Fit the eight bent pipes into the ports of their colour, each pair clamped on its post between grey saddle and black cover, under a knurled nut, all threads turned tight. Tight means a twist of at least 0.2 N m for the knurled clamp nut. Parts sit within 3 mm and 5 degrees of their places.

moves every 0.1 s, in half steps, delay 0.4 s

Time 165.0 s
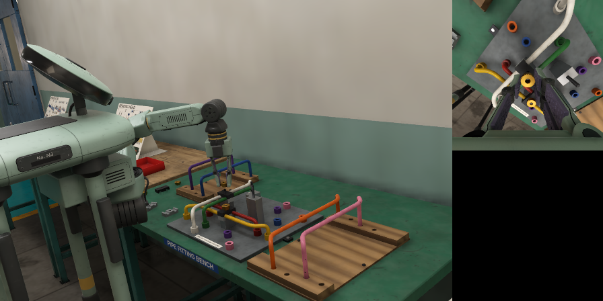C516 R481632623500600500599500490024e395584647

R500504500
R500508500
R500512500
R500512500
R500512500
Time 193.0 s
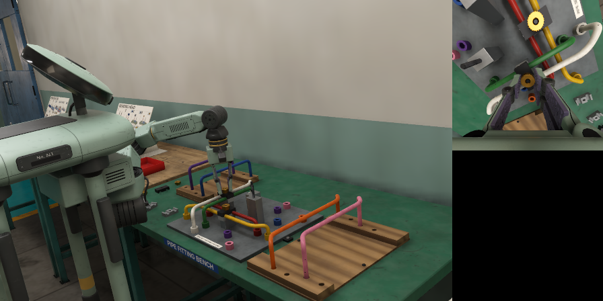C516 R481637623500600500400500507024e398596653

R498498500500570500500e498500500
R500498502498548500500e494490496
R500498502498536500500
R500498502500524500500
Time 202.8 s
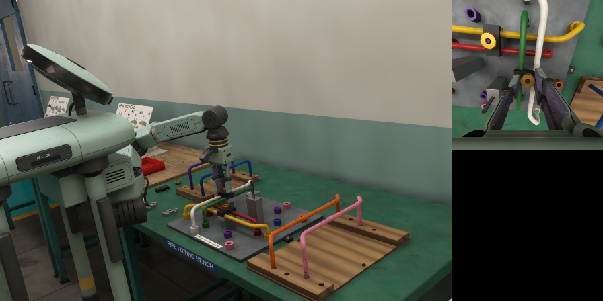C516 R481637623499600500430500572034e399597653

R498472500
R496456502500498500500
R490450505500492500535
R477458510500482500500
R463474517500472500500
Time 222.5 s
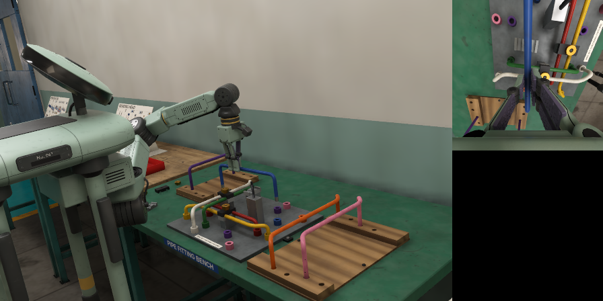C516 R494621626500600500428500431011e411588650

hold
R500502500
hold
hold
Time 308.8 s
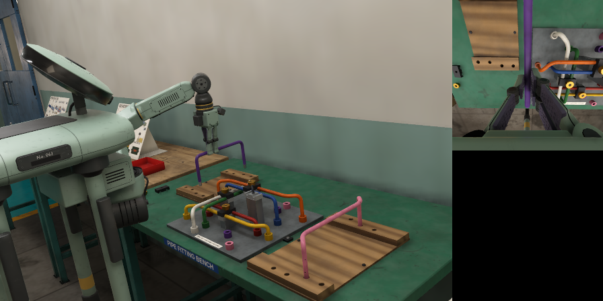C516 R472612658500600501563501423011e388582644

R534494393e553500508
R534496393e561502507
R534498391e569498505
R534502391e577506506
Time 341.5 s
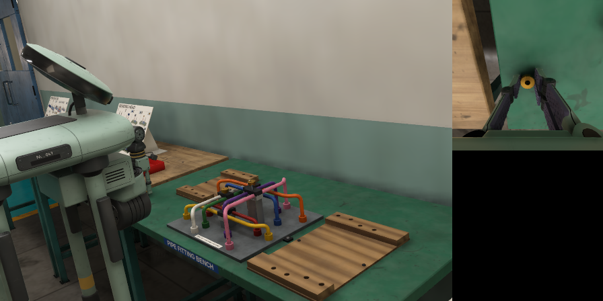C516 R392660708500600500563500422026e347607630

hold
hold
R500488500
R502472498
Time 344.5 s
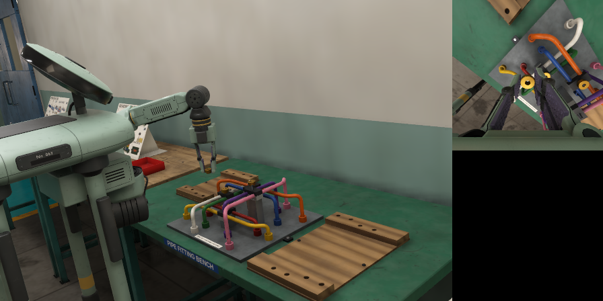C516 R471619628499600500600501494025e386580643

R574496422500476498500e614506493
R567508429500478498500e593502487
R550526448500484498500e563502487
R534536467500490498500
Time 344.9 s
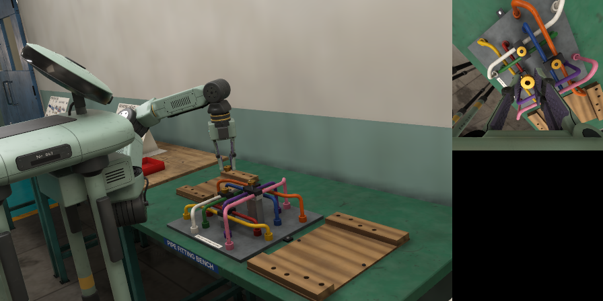C516 R488614611499600500599501512025e409577645

R515536485
R506526496
R500512502
hold
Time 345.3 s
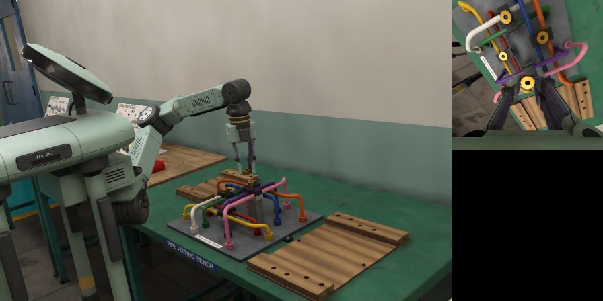C516 R502615597499600501596501526025e429577643

hold
R500500500
R500502500
R500506500
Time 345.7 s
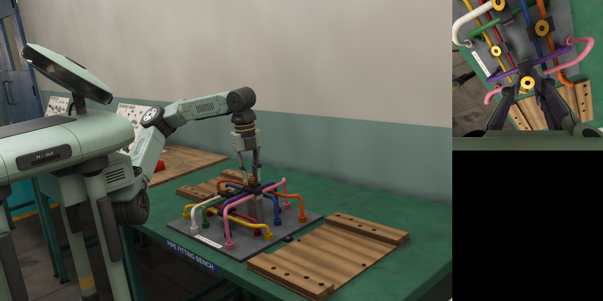C516 R504620595500600500596500528025e431578643

R498510502
R498512502
R500510500
R500510500
R500512500
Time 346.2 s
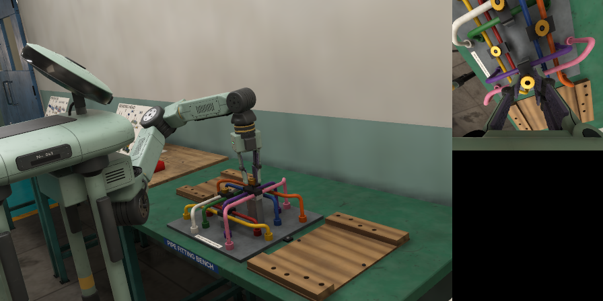C516 R504621595500600500596500528025e431578643

R500514500
R500512500
R500500500
hold
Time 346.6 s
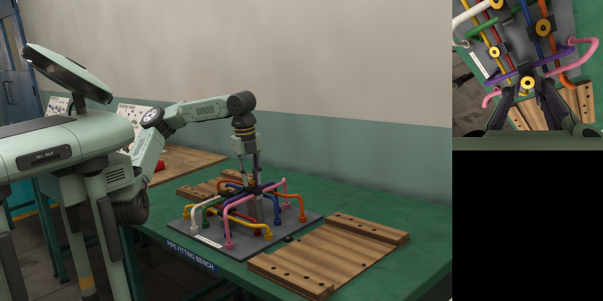C516 R504624595500600500596500528025e430579644

hold
hold
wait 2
R498500502500502500504
R498500502500516500500
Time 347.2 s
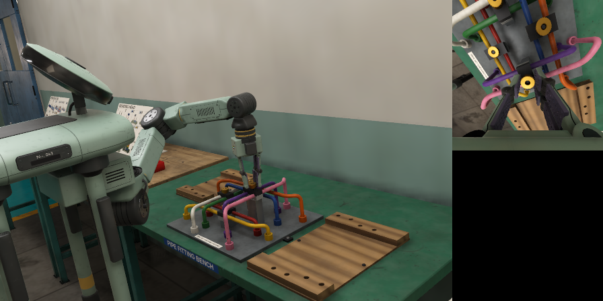C516 R504625595500600500596500528025e430580644

R498502502500536500500
R498502500500568500500
R498502500500596500500
R498502500500610502500e531556516
R496502500502612502500e521538510
R496502502500612500500e510522505
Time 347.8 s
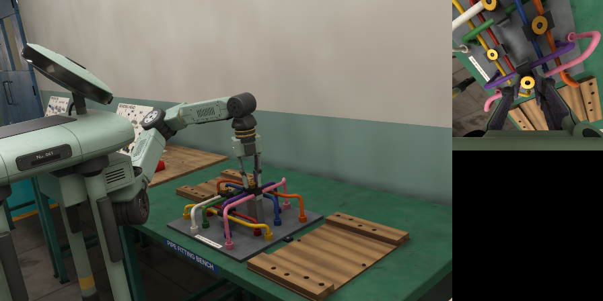C516 R505625595500600500599500517025e431581645

R494502502500614500500e498504502
R494502502500616502500e502502500
R494502504502616502500e498498500
R494502504502612502500e496498500
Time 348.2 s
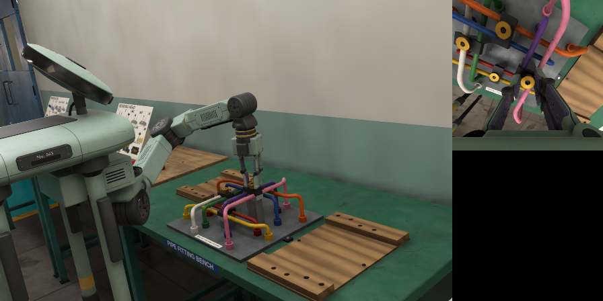C516 R505625595500600500586500448025e436590647

R492502507502612502500e498500500
R494502506502614502500e498498500
R494500506502614502500e498502502
R494500506502614502500e498498500
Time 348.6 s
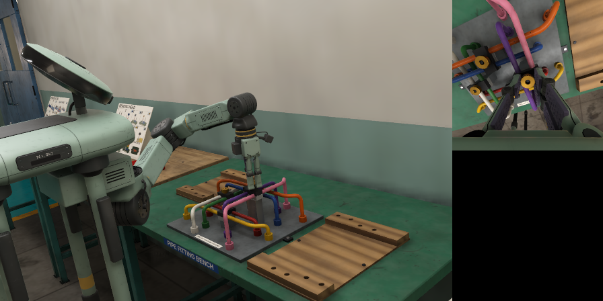C516 R505625594501600499512499401025e436591648

R496500506502612502500e498494498
R496500506502612502500e500500500
R497500508502614500500e496498500
R497500508502612500500e498500500
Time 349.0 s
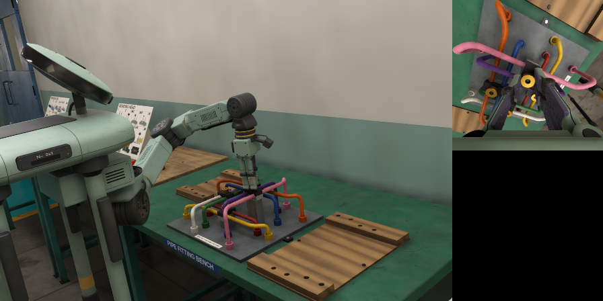C516 R505625594501600499446500416025e436591648

R497500508504612500500e498498500
R497500508504612500500e498494498
R497500508504614500500e500500500
R497500508502614500500e496496500
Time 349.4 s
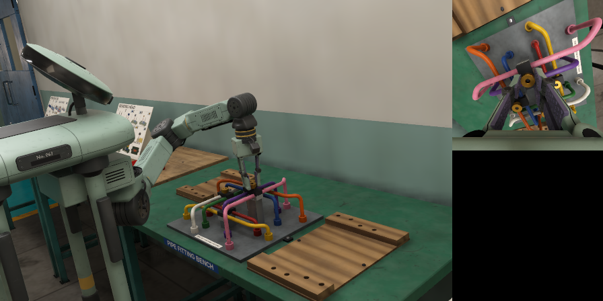C516 R505625594500600499402500480024e436591648

R497500508502614502500e498498500
R497500508502612502500e500496498
R497500508504612500500e504508502
R497500508504610500500e500504502
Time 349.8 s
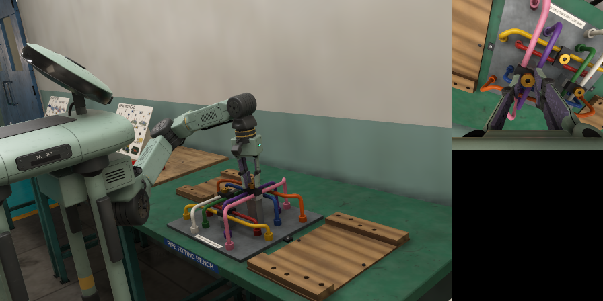C516 R505625594501600499417501556024e436591648

R497500508502604500500e506512502
R497500508502570502500
hold
hold
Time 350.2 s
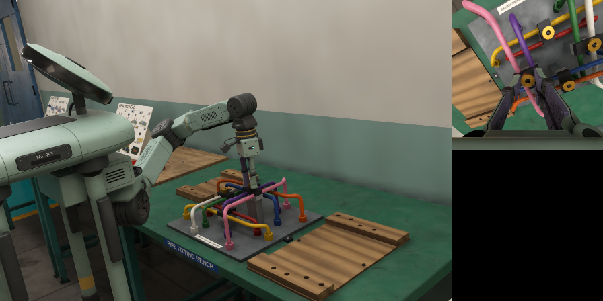C516 R505625594500600499483501599024e437592648

hold
R500500500500500500500
hold
hold
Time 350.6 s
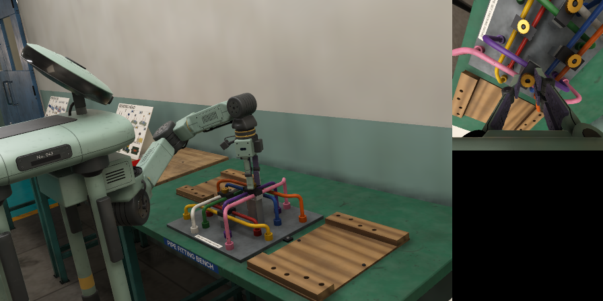C516 R505625594500600499532501595024e438594648

R498500502
R500500500
hold
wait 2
R498500504502484502510
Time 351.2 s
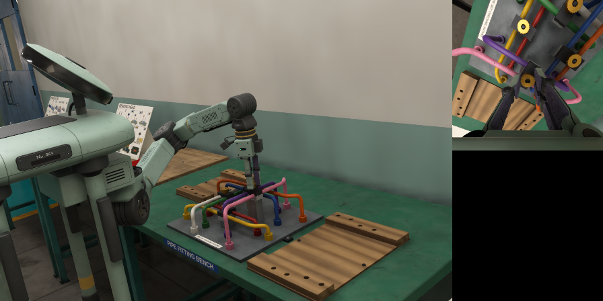C516 R505625594501600499532501595024e438594648

R498500506502464502500
R498500506502430500500
R498500504500402500500
R498500500500388500500e467444484
R500500500500384500500e477458488
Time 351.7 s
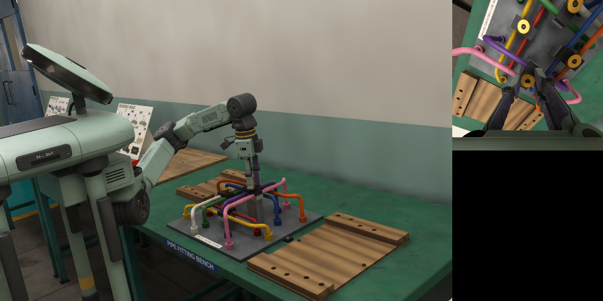C516 R505625594500600500525500597026e437592648

R500500500500384500500e490482495
R500500500500386500500e500500500
R500500500500384500500e500504502
R500498500500386498500e496494498
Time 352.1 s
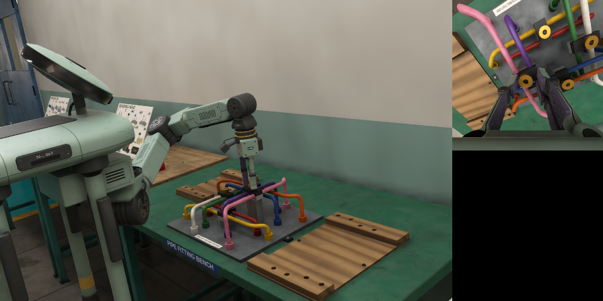C516 R504625595500600500468500595035e433585646

R500500500500386500500e498498500
R500500500500384500500e502504502
R502500500500384500500e500500500
R500500500500388500500e498500500
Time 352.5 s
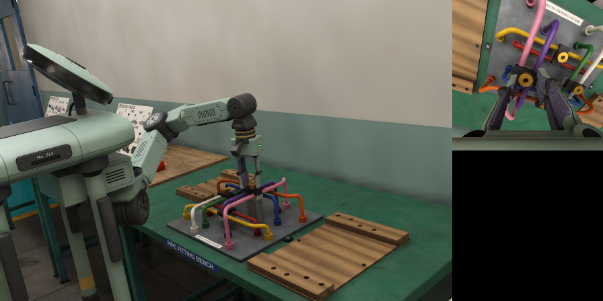C516 R504625595500600500409500541035e432583645

R500500500500384500500e500504502
R500500500500384500500e498498500
R500500500500384500500e500500500
R500500500500386500500e502506502
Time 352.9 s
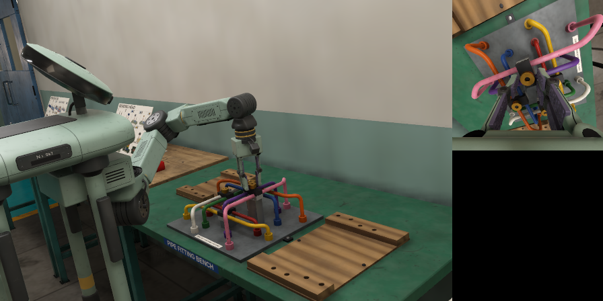C516 R505625595500600500412500452035e432582645

R500500500500384500500e498500500
R500500500500384500500e500500500
R500500500500386500500e496494498
R500500500500386500500e498496500
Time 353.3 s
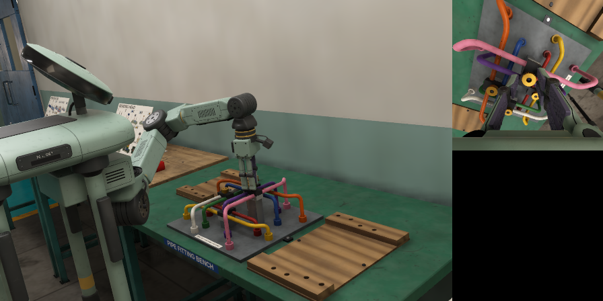C516 R504625595500600500465500406035e432582645

R500500500500384500500e502504502
R500500500500384500500e500500500
R500500500500384500500e500500500
R500498500500386500500e504504502
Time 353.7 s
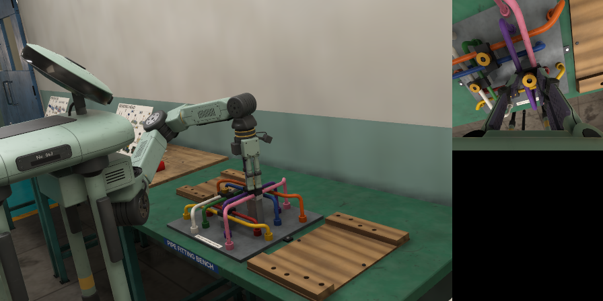C516 R504625595500600500545500411035e432582645

R500500500500386500500e496492496
R500502500500394500486e489482493
R500500500500426500500
R500500500500474500500
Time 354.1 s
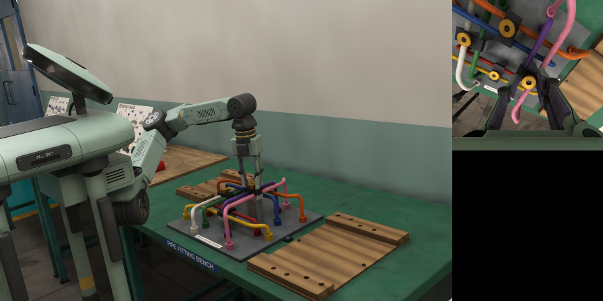C516 R504625595500600500598500482035e432583645

R500500500500534500500e513524509
R500500500500582500500
R500500500500608500500
R498500500500610500494
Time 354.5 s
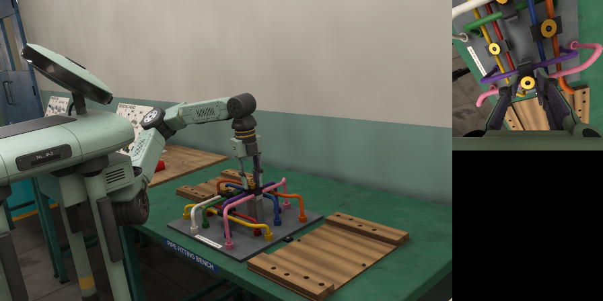C516 R504625595500600500591500542026e430579644

R498500500500610500500e519536509
R496500500500610502500e512522505
R496500500500612502500e500500500
R494500500500612502500e498498500
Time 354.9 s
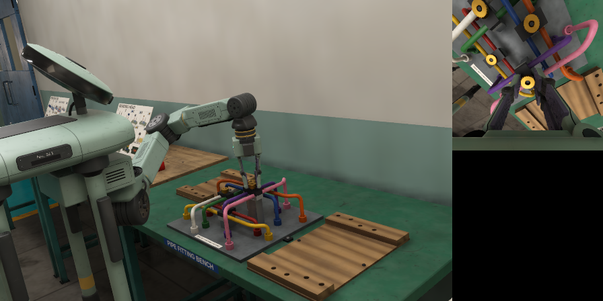C516 R505625595500600500599500487025e435589647

R494500502500610502500e498498500
R494500502502612502500e496496500
R492500503502612502500e498502502
R492500505502610502500e496498500
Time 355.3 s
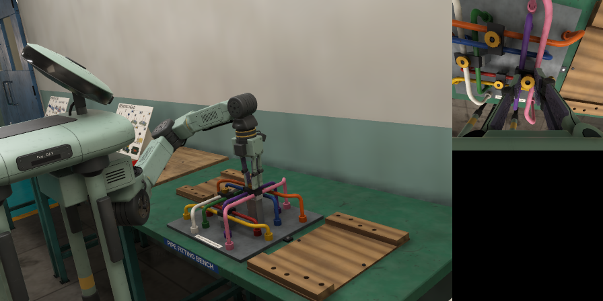C516 R505625595501600500569499427025e437591648

R494500506500610502500e498500500
R494500506502612502500e496496500
R494500506502610502500e498494498
R494500506502608502500e498498500
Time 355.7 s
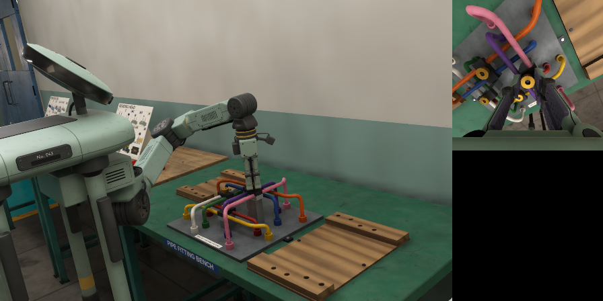C516 R505625594501600500488500401025e437591648

R496500506502610502500e496494498
R496500506502610500500e502506502
R496500506502610500500e500500500
R496500506502612500500e502502500
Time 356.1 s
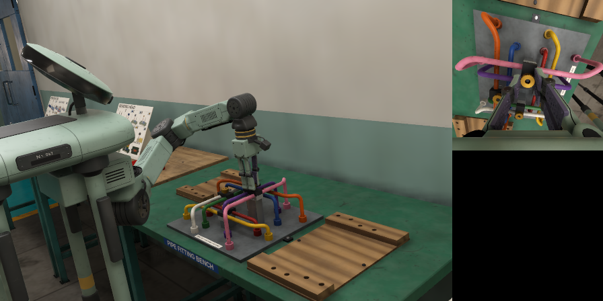C516 R505625594501600499428500431025e436591648

R496498506502612500500e498496498
R496498506502612500500e496494498
R496498506502610500500e498498500
R496498506502610500500e496494498
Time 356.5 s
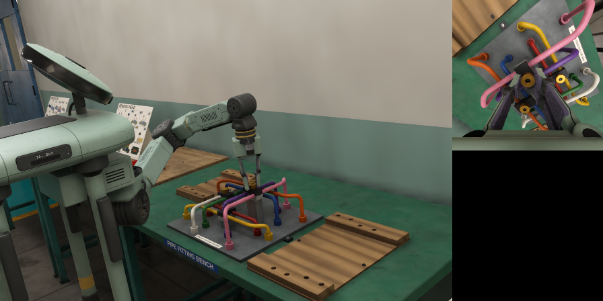C516 R505625594501600499401501511024e437592648

R496498506502612500500e498498500
R496498506502604500500e496492498
R496498506502568500500
hold
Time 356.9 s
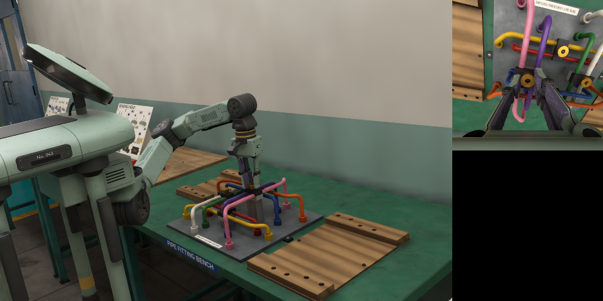C516 R505625594500600499437501578024e437591648

hold
R496498506502500502500
hold
R496498506502496502510
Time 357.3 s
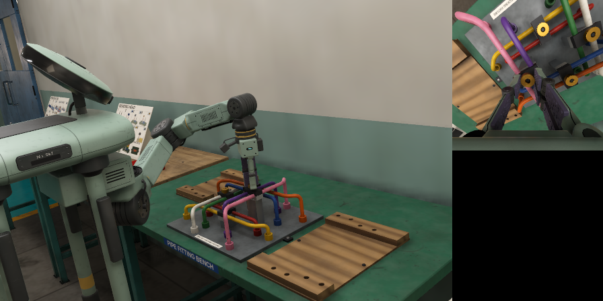C516 R505625594500600499490501599024e436591648

R496500506502482500500
R498500504502464500500
R500502502500430500500e479462490
R500500500500402502500
R500500500500388500500e483468489
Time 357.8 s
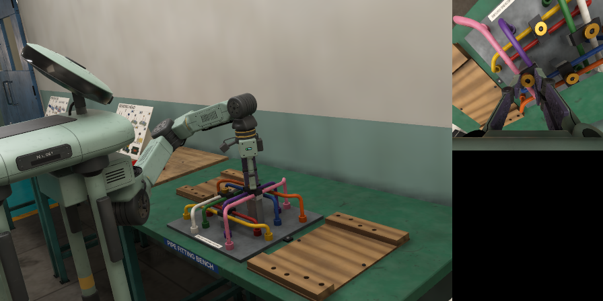C516 R504625595500600499490501600030e436591648

R500498500500384500500e492484495
R500500500500384500500e498496498
R500500500500384500500e502504502
R500500500500382500500e500500500
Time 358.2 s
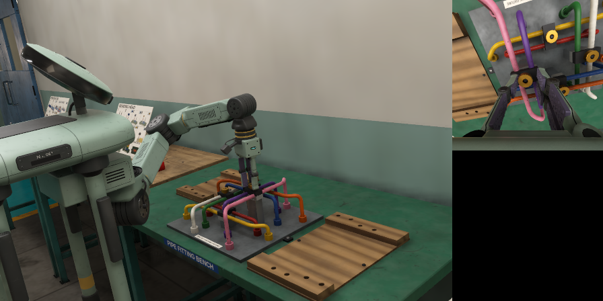C516 R504625595500600500449500586034e433585646

R500500500500384500500e498498500
R500500500500386500500e498498500
R500500500500386500500e498500500
R500500500500386500500e500502500
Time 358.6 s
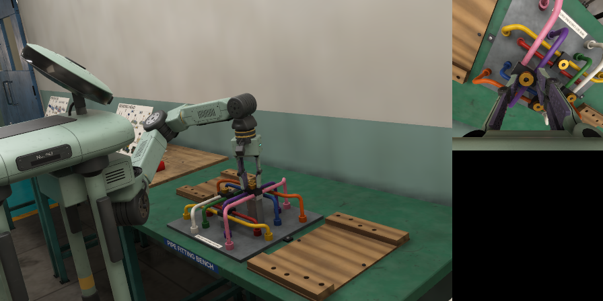C516 R504625595500600500402500521034e432583645

R500500500500386500500e500502502
R500500500500382500500e500502502
R500500500500384500500e500500500
R500500500500386500500e500502500
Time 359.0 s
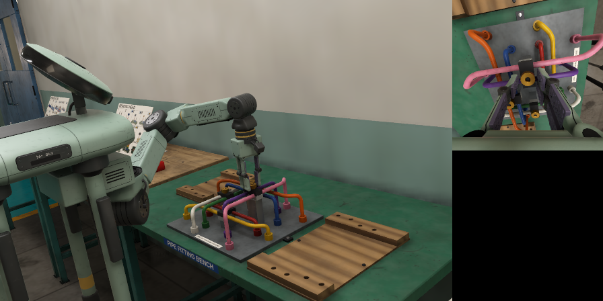C516 R504625595500600500419500442034e432582645

R500498500500384500500e500500500
R500500500500384500500e500500500
R500500500500384500500e500500500
R500500500500384500500e500500500
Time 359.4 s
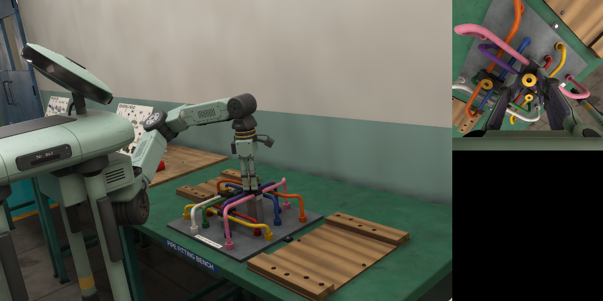C516 R504625595500600500487500401034e432583645

R500500500500386500500e502502500
R500500500500384500500e502502500
R500500500500384500500e498494498
R500500500500382500500e498496498
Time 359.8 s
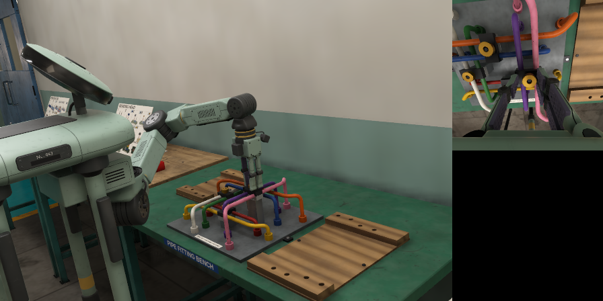C516 R504625595500600500571500430034e432583645

R500500500500390500486e494486494
R500500500500428500500
R500500500500476500500
R500500500500536500500
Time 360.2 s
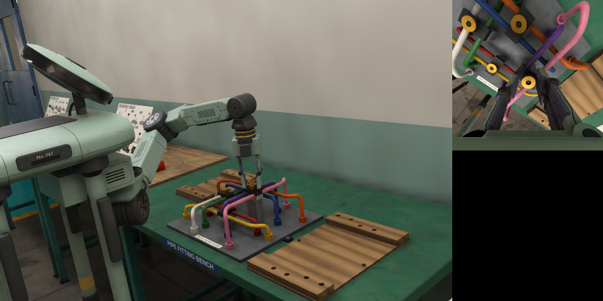C516 R504625595500600500600500494034e432583645

R500500500500582500500e523544516
R500500500500606500500
R498500500500612500494
R498500500500610500500e519536509
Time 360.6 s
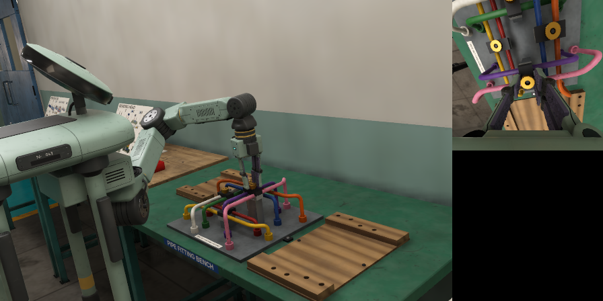C516 R504625595500600500590500543025e431581645

R496500500500610502500e510522505
R496500500500612502500e500500500
R494500500500612502500e498500500
R492500501500610502500e496498500
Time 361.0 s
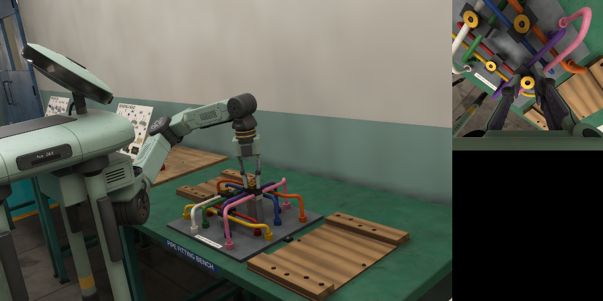C516 R505625595501600500598499481025e435589647

R492500503502610502500e496496500
R492500503502612502500e498498500
R492500505502610502500e496496500
R492500507502612502500e498500500
